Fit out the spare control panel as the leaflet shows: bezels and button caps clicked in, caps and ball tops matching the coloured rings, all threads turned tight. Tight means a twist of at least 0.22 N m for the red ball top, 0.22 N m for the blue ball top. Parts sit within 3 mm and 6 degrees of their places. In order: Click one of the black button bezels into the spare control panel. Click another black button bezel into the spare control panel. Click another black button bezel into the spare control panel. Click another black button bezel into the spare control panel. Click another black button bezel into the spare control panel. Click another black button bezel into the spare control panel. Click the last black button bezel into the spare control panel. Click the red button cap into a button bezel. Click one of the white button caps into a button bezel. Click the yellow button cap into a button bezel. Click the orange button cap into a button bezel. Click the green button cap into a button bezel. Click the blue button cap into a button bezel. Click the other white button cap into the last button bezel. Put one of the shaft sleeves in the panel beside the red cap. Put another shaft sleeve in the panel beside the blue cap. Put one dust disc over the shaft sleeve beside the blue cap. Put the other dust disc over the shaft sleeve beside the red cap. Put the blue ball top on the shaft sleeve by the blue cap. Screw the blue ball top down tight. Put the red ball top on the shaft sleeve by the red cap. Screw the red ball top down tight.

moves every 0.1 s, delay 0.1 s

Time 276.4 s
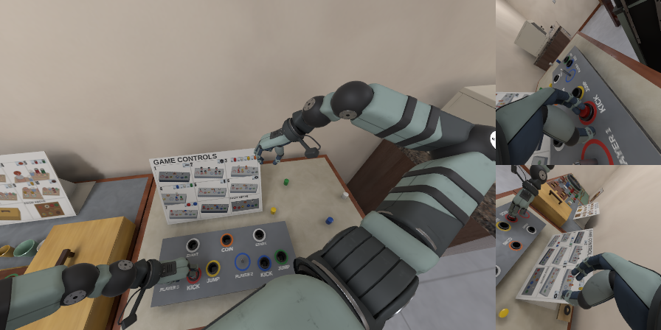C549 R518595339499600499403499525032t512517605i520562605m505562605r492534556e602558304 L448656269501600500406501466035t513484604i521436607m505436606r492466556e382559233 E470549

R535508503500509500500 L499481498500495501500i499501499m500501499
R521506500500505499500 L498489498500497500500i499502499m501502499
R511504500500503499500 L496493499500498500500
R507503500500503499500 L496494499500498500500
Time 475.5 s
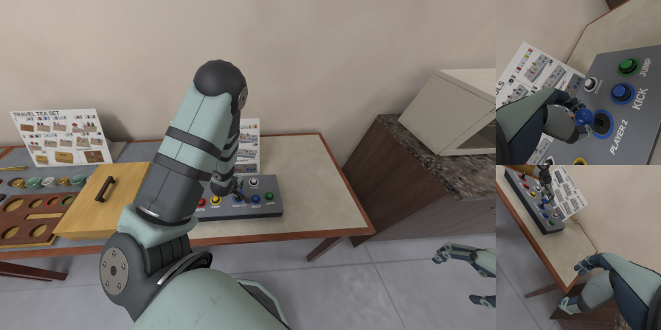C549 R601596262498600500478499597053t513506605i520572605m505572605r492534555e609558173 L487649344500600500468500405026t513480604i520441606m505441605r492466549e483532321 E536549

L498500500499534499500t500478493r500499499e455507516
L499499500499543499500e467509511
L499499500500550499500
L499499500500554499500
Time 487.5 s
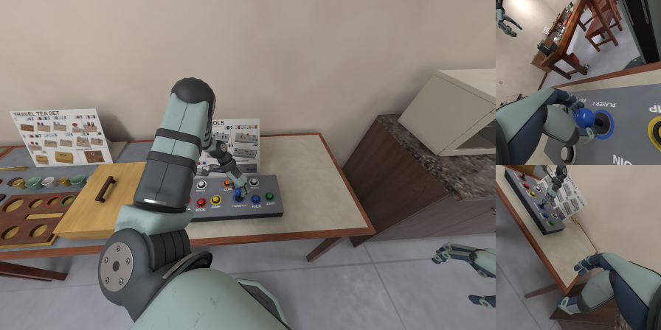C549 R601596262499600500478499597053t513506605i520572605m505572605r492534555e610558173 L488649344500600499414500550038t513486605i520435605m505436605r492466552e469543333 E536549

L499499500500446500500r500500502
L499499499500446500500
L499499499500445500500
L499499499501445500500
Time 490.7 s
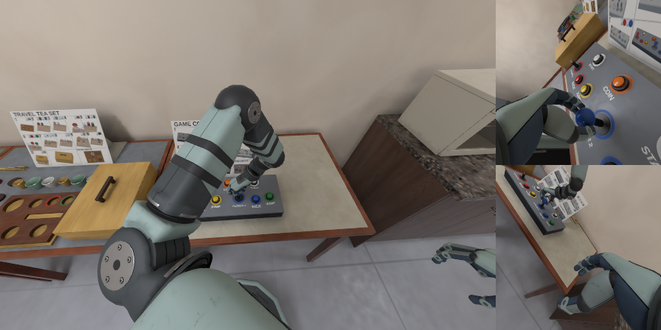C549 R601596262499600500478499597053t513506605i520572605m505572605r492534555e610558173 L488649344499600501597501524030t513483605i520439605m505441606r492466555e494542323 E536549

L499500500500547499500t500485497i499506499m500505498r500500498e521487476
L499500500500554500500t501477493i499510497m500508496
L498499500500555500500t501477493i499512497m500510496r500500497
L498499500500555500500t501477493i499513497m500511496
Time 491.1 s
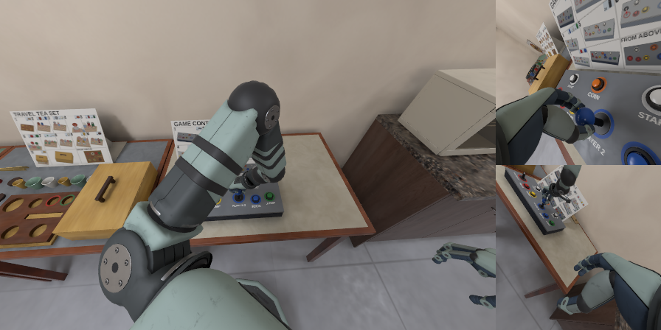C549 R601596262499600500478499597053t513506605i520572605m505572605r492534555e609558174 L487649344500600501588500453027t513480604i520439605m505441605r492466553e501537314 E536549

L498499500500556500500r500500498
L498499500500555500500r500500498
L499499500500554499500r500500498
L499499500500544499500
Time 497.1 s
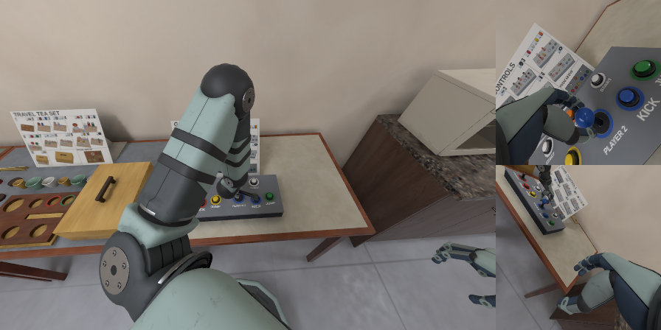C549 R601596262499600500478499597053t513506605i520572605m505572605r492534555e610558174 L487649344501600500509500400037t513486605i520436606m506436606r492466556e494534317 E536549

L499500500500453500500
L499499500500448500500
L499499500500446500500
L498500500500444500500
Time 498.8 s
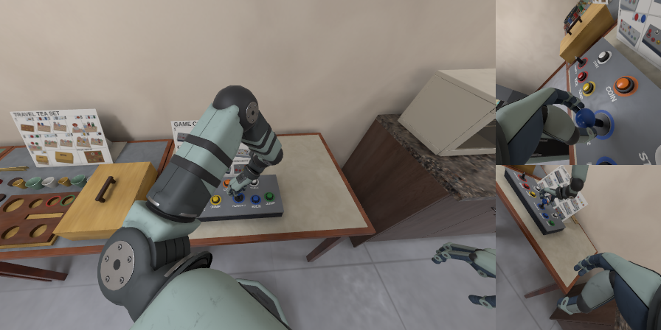C549 R601596262499600500478499597053t513506605i520572605m505572605r492534555e610558173 L488649344499600501591500541037t513486605i520436606m506436606r492466556e492544325 E536549

hold
hold
hold
L498500499500503500500t499496500i500504500m500504500
L498500499500507500500t499494500i500506500m500506500
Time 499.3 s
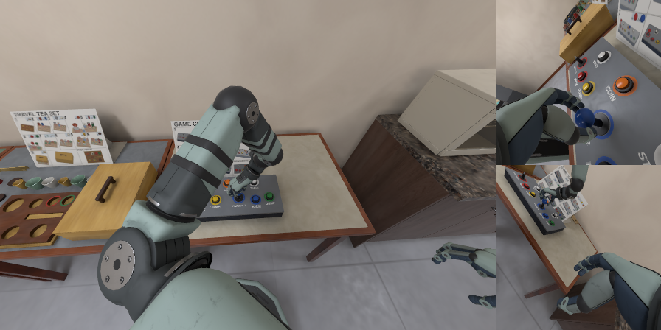C549 R601596262499600500478499597053t513506605i520572605m505572605r492534555e610558173 L488649344499600501591500541037t513486605i520436606m506436606r492466556e492544325 E536549

L499500500500513499500t500494500m500506500
L499499500500520499500t500499500m500506500
L499499499500534500500t500494498i500503499m500504498
L499500499500547500500t500485496i499507498m499507497r500500498
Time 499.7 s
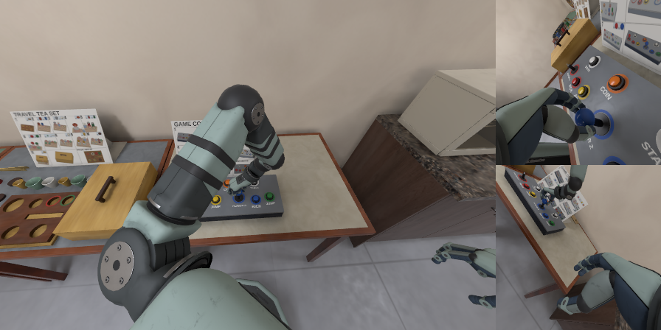C549 R601596262499600500478499597053t513506605i520572605m505572605r492534555e610558173 L487649344500600501600500510030t513483605i520440606m506441606r492466556e496541320 E536549

L499500499500554500500t501476493i499511497m499510495
L498499500500555500500t500476493i499512497m499511496r500500497
L498499500500554500500m500511496
L498499500500555500500i498512497r500500498
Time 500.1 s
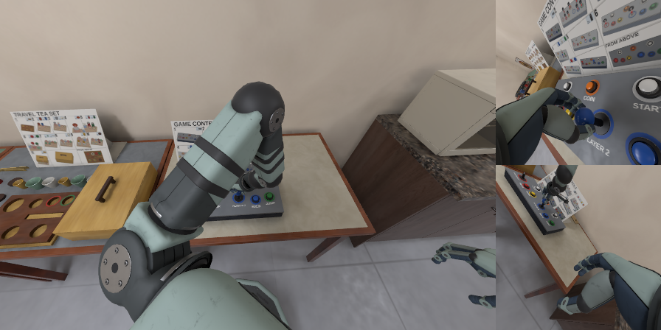C549 R601596262498600500478499597053t513506605i520572605m505572605r492534555e609558174 L487649345500600500577500436026t515480604i521441605m504442605r492466553e502537312 E536549

L498499500500555499500r500500498
L498499500501552499500t497478493r500500498
L499499500501537499500e487497509
L499498500501521500500t492478493r500500498
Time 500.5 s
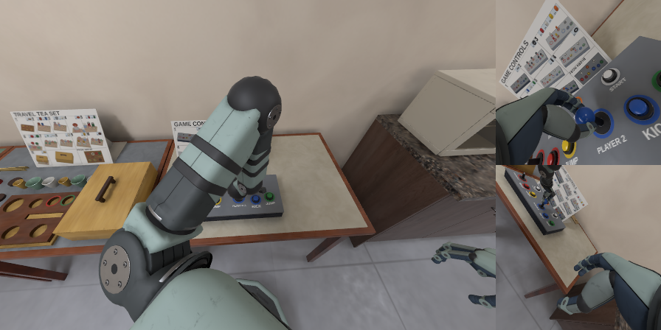C549 R601596262499600500477499597053t513506605i520572605m505572605r492534555e610558174 L487650344500600500522500402026t519480604i519440605m504442605r492466551e500535313 E536549

L499499499500498500500e500501500
Lt489478493r500500498
hold
hold
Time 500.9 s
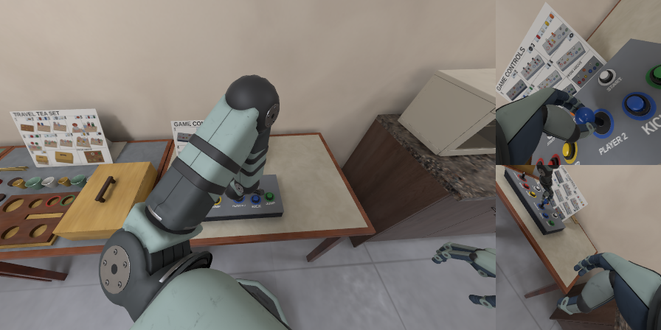C549 R601596262499600500478499597053t513506605i520572605m505572605r492534555e609558174 L487650344500600500521500402026t518480605i519440605m504442605r492466548e499535314 E536549

Lt490478492r500499499
Lt490475491i500514496m501511496
L499499499500502500500t490471488i499517495m501513494
L499498499500505500500r499499499
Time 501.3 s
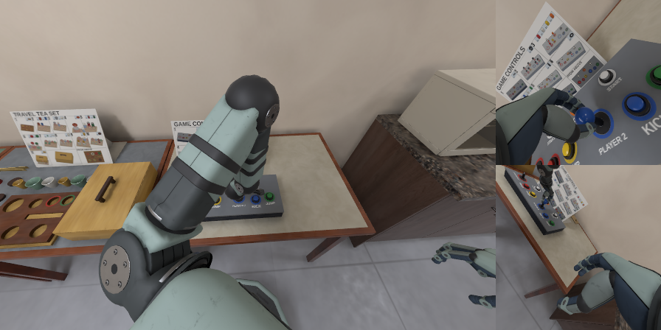C549 R601596262499600500478499597053t513506605i520572605m505572605r492534555e610558173 L487650344500600500520500402026t517480605i520440605m505442605r492465548e499535314 E536549

L499498499500511500500
L499498500501515500500t490471488m500514495
L499498499500513500500
L499498499500510500500
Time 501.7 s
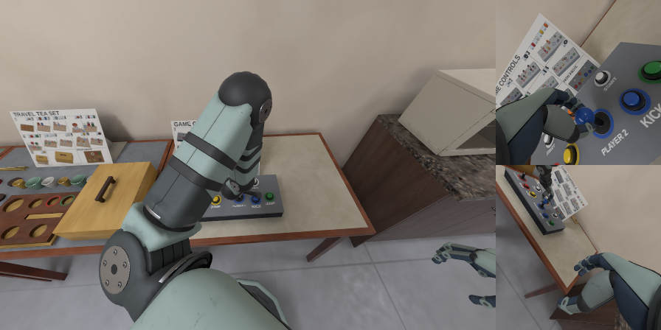C549 R601596262499600500478499597053t513506605i520572605m505572605r492534555e610558173 L487650344500600500505500400026t517480604i520440605m505442605r491464547e495534316 E536549

L499498499500508500500
L499498499500507499500t489470487
L500498499500507499500
L500498499500507500500
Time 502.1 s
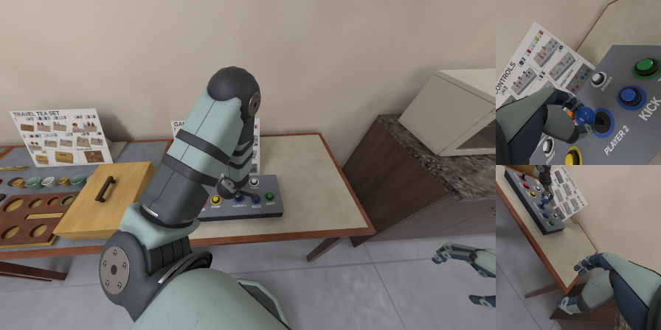C549 R601596262499600500478499597053t513506605i520572605m505572605r492534555e610558173 L487650344500600500496500400026t514480604i519440605m505443605r491464547e491534319 E536549

L500498499500507500500
L499499499500499500500t492471488
hold
L500499499
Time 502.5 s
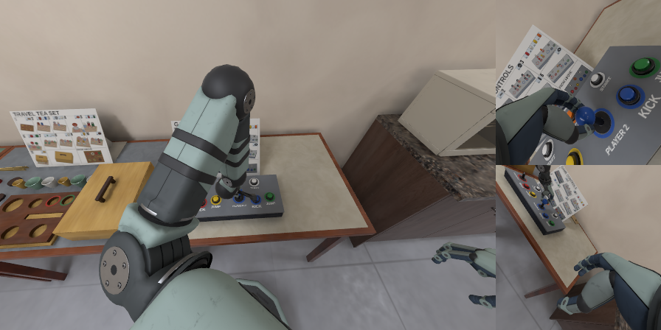C549 R601596262499600500478499597053t513506605i520572605m505572605r492534555e610558173 L487650344500600500495500400026t512480604i520440605m506443605r491464547e491534319 E536549

hold
hold
L499500499t496476492i499514496m500510496
Lt497491498i500505499m500504499
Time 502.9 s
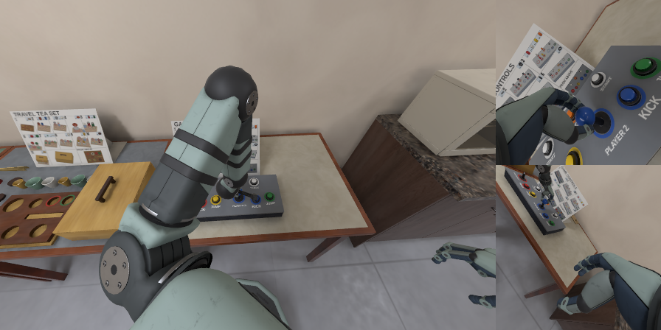C549 R601596262499600500478499597053t513506605i520572605m505572605r492534555e610558174 L487650344500600500496500400026t512480604i520440605m505443605r491464547e491534319 E536549

Lt500501500i500499500m500499500
L500499499
L500492499t499500500i500499500m500499500
L499483499t499500500m500499500
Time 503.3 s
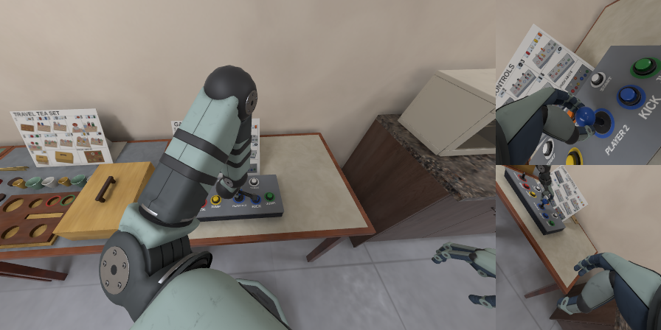C549 R601596262499600500478499597053t513506605i520572605m505572605r492534555e610558174 L487649344500600500495500400030t513482605i520438605m505441606r491464547e491534319 E536549

L497470501500496500500t500502500i500498500m500498500
L494460504500490500500t500506500i500494500m500494500r500501502
L488454508500485500500t500508500i500491500m500492500r501502505
L483454513500482500500t500509500i500491500m500491500r501502506
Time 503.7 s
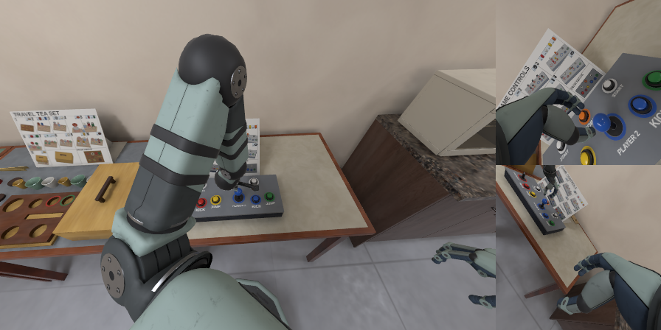C549 R601596262499600500478499597053t513506605i520572605m505572605r492534555e610558174 L485633346500600500507500400039t512486605i520433606m505435606r491465549e484518308 E536549

L479456518500481500500i500495500r500501505
L476457522500481500500t501503500i500499500r500500504
L474460523500481500500
L473461524500481500500
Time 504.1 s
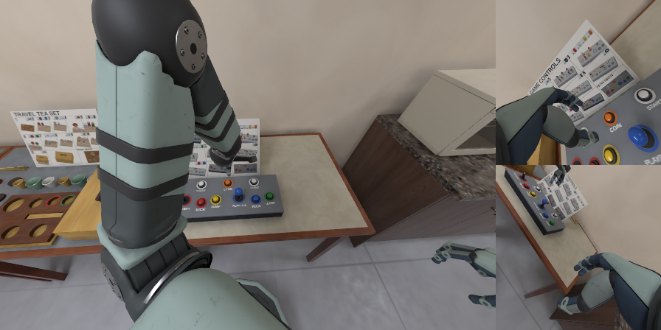C549 R601596262499600500478499597053t513506605i520572605m505572605r492534555e610558174 L476616354501600500535500406050t513492605i520429606m505430606r492466555e474508296 E536549

L472463525500481500500r500500501
L471464526500482500500
L471468526500482500500
L472472525500483500500
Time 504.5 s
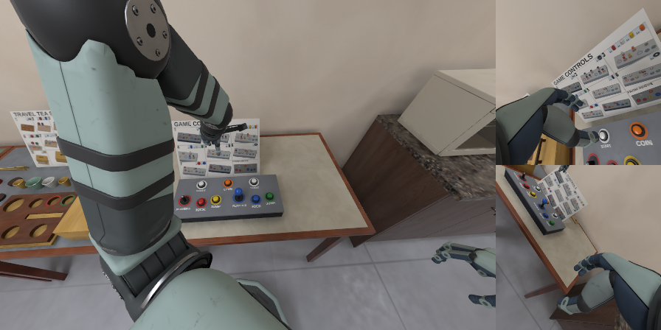C549 R601596262499600500478499597053t513506605i520572605m505572605r492534555e610558174 L464601365501600500559499419050t513492605i520429606m505429606r492466555e469506293 E536549

L477482520500487500500
L482490515500490500500
L489496507
L496499502
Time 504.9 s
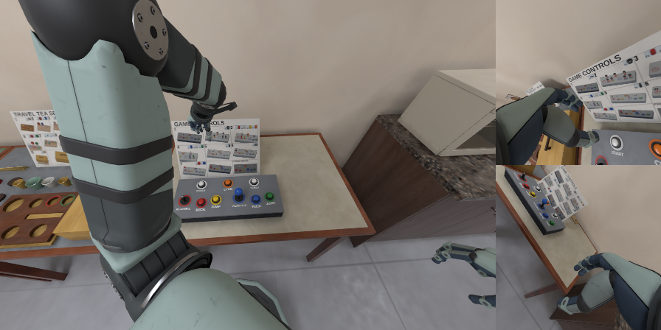C549 R601596262499600500478499597053t513506605i520572605m505572605r492534555e610558173 L457595372502600500570499429050t513492605i520429606m505429606r492466555e468507295 E536549

hold
hold
hold
hold
B502501500
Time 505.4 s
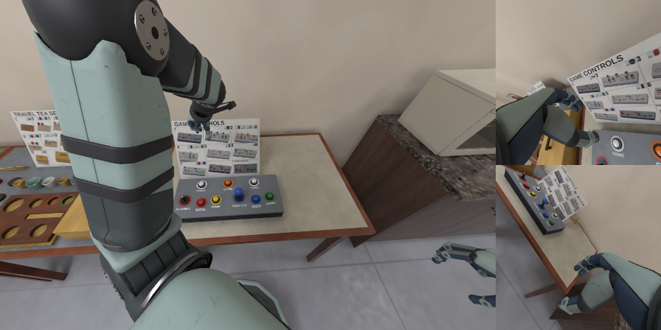C549 R601596262499600500478499597053t513506605i520572605m505572605r492534555e610558174 L457595372502600500570499429050t513492605i520429606m505429606r492466555e468507296 E536549

B509504500
B519509499
B529514498
B538518498
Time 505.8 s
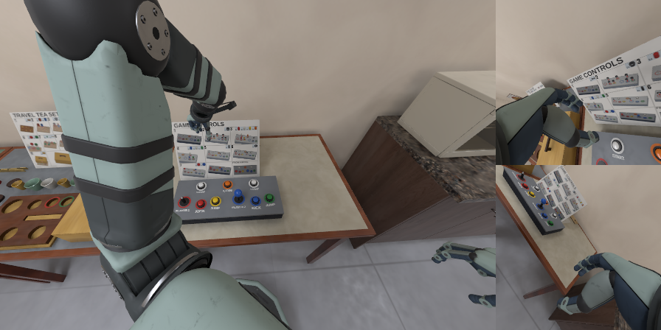C548 R601596263499600501478499597053t513506605i520572605m505572605r492534555e611558178 L457595373502600501570499429050t513492605i520429606m505429606r492466555e470507301 E536549

B545521498
B550523497
L499499499 B554525496
B555525497
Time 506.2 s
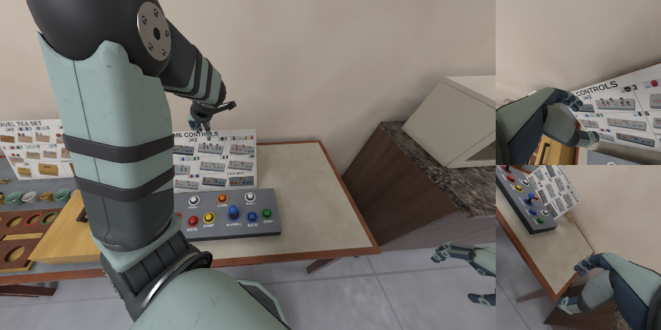C549 R601596262499600500477499597053t513506605i520572605m505572605r492534555e611558177 L457596372501600500570499429050t513492605i520429606m505429606r492466555e470507299 E536549

B555525497
B553524497
B549523497
B543520498
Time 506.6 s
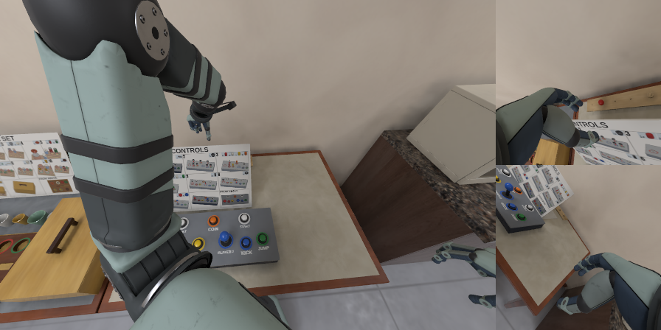C549 R601596262499600500478499597053t513506605i520572605m505572605r492534555e610558176 L457596372501600500570499429050t513492605i520429606m505429606r492466555e469507298 E536549

B535516498
B526512498
B516507499
hold
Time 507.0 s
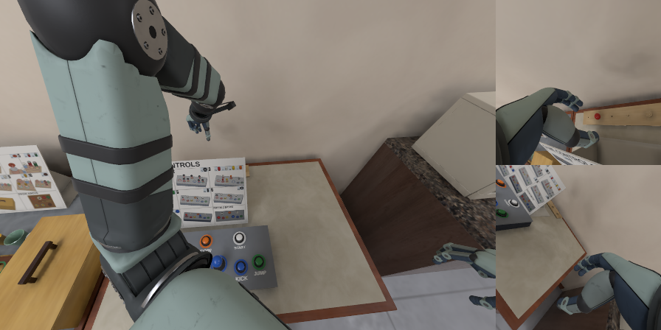C549 R601596261499600500477500597053t513506605i520572605m505572605r492534555e610558172 L456596371501600500570499429050t513492605i520429606m505429606r492466555e468506294 E536549

hold
hold
hold
hold
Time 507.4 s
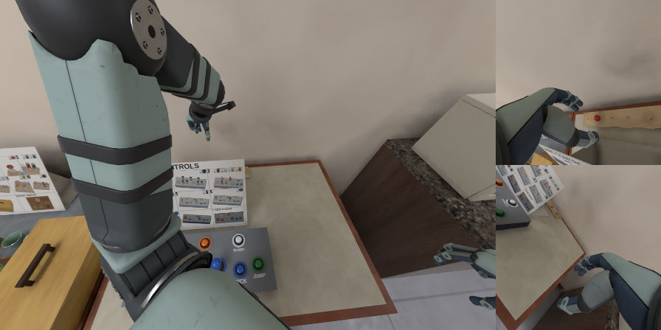C549 R601596262499600501478499597053t513506605i520572605m505572605r492534555e610558174 L456595371502600500570499429050t513492605i520429606m505429606r492466555e468506296 E536549

hold
hold
hold
hold
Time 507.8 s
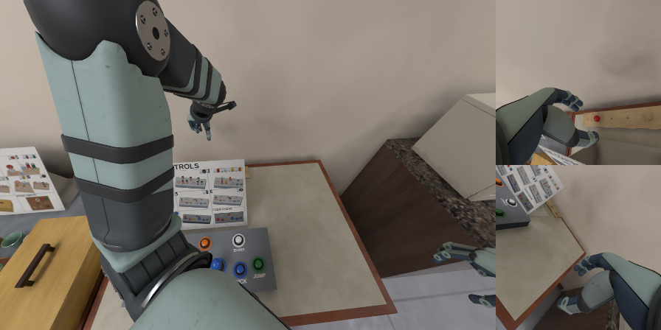C549 R601596262499600500478499597053t513506605i520572605m505572605r492534555e610558173 L457596372501600500570499429050t513492605i520429606m505429606r492466555e468507295 E536549

hold
L498501500
L490505503500498500500
L481510505500495500500
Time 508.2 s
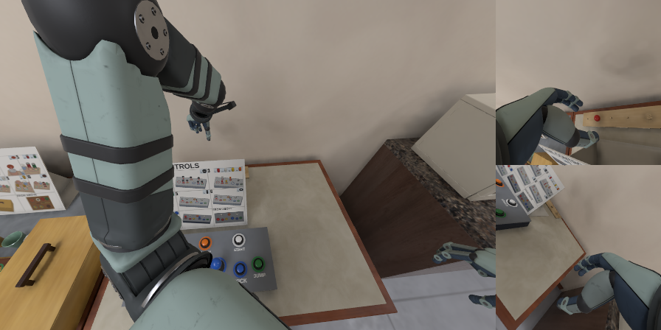C549 R601596262499600500478499597053t513506605i520572605m505572605r492534555e610558174 L456596372501600500570499429050t513492605i520429606m505429606r492466555e468507297 E536549

L472520507500493500500
L467530508500491500500
L465537509500490500500
L466538509500490500500
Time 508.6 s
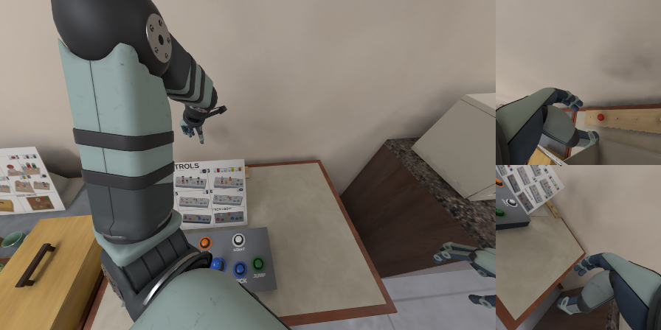C549 R601596262499600500478499597053t513506605i520572605m505572605r492534555e610558174 L447604375501600500577499436050t513492605i520429606m505429606r492466555e465511304 E536549

L467538508501490500500
L469539506501490500500
L470540506500490500500
L471541507500490500500
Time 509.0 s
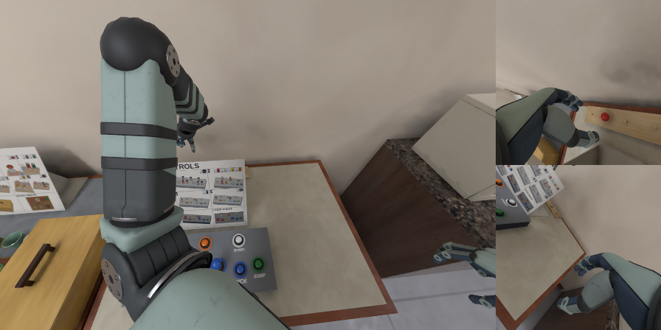C549 R601596262499600500478499597053t513506605i520572605m505572605r492534555e610558173 L433620378501600500585499448050t513492605i520429606m505429606r492466555e461520317 E536549

L472542507500490500500
L474543506500490500500
L477543505501490501500
L479544504501491501500
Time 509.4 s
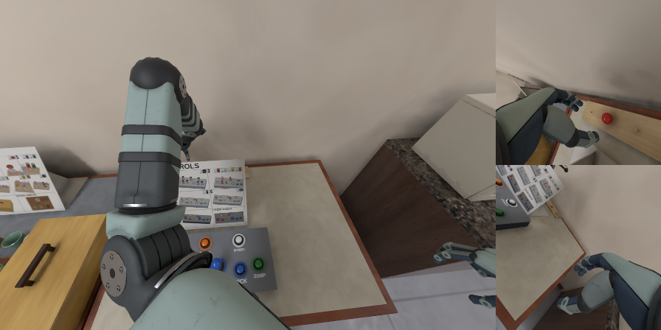C549 R601596262499600500478499597053t513506605i520572605m505572605r492534555e610558173 L420640381501600499593499463050t513492605i520429606m505429606r492466555e456540332 E536549

L482544503501491500500
L486542503500491500500
L492534501500493500500
L496525500500495500500
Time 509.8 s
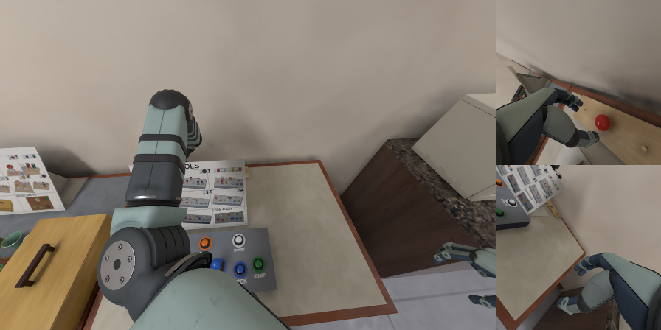C549 R601596262499600500478499597053t513506605i520572605m505572605r492534555e610558173 L414659383500600499597500475050t513492605i520429606m505429606r492466555e454557338 E536549

L499512499
L500503498
hold
L500499499
